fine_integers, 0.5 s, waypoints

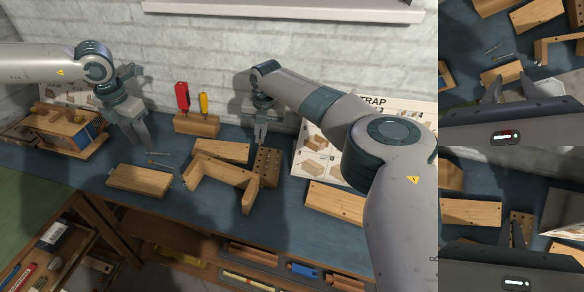R 805 -11 104, 14 0 -99, 3 -100 1, 6. L 603 318 195, 12 -2 -99, -18 -98 0, 50. Base. Camera 226 -60 636, 67 24 -70, 30 -95 -4
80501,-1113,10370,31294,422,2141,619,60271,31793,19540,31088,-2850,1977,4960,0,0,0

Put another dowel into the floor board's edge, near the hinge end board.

70388,8431,13846,30877,4179,3173,0,60277,31807,19526,31090,-2849,1981,4960,1,0,3
